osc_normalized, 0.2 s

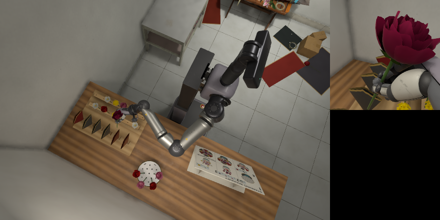R -409 -434 294, -11 -75 -65, -99 3 13, 0, tips 12 35 105, 18 43 105, 3 44 105, -11 38 102. Base. Camera -76 -488 1427, -10 21 -97, 90 45 1

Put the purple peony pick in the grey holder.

[0.248, -0.152, -0.037, 0.063, -0.043, 0.085, 1.00, 0.000, 0.000, 0.000, 0.000, 0.000, 0.000, 0.000, 0.000, 0.000, 0.000, 0.000, 0.000, 0.000, 0.000, 0.000]
